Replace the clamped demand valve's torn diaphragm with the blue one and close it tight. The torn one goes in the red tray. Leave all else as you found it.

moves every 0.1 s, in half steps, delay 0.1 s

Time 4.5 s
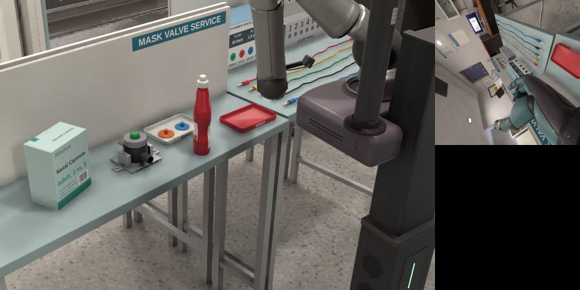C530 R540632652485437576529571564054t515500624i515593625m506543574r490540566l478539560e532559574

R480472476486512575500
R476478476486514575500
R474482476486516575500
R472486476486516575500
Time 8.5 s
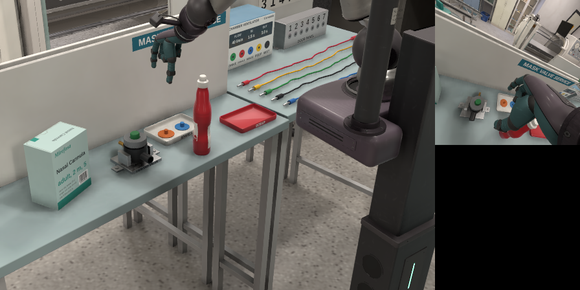C530 R468649613483598499450493586054t515500624i515593625m506543574r490540566l478539560e556540574

hold
R506498498
hold
hold
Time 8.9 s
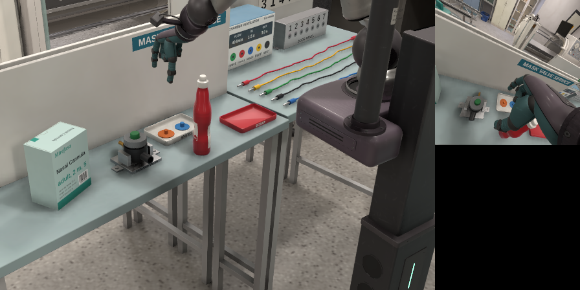C530 R469649613483598499450493586054t515500624i515593625m506543574r490540566l478539560e557540574

hold
R500502500500504500500i500501500
R498506500498508500500
R492518499498518498500
R488528501498526496500
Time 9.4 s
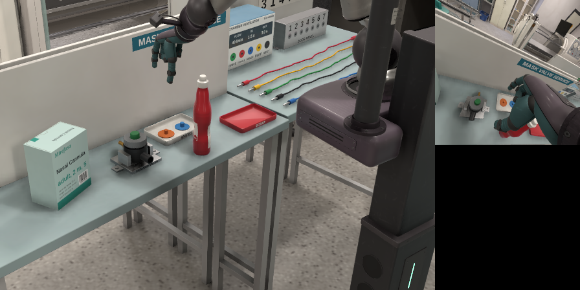C530 R468650613483598499453493588054t515500624i515594625m506543574r490540566l478539560e555541574

R482540501498536496500
R478548500496542494500
R476552500496546494500
R476554500496548494500
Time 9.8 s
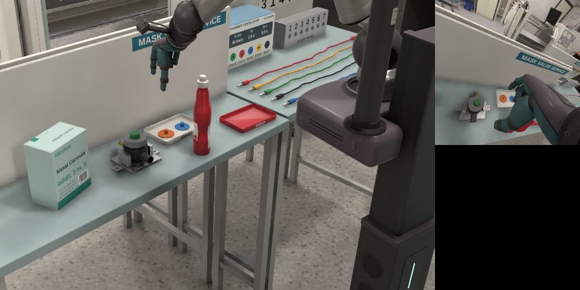C530 R465656613486599500471496596054t515500624i515594625m506543574r490540566l478539560e545548572

R476554500496548494500
R476554500496548494500
R476554500496548494500
R476554502496548494500
